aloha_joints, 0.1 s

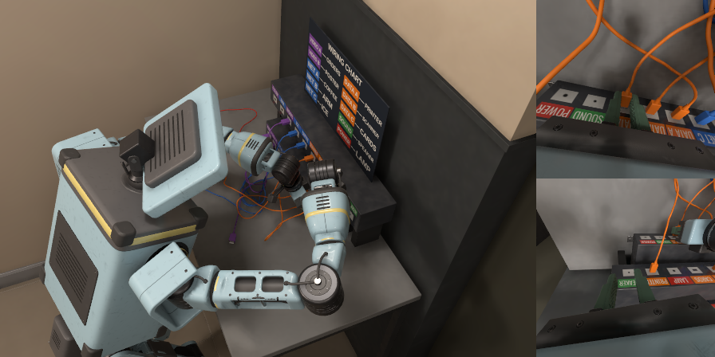R joints 132 51 -91 104 88 -87 54, 554 -263 234, 35 1 -94, 1 100 1, 30. L joints 110 -2 -94 65 72 -73 54, 599 -77 46, 31 -9 -95, 27 96 0, 16. Torso joints 426. Base. Camera -188 -888 1388, 42 53 -74, 79 -61 1
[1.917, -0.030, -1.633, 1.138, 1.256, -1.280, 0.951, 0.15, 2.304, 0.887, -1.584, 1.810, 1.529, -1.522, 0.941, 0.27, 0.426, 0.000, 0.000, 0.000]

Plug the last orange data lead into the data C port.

[1.913, -0.055, -1.629, 1.077, 1.255, -1.269, 0.915, 0.00, 2.302, 0.886, -1.585, 1.803, 1.529, -1.520, 0.936, 0.27, 0.426, 0.000, 0.000, 0.000]
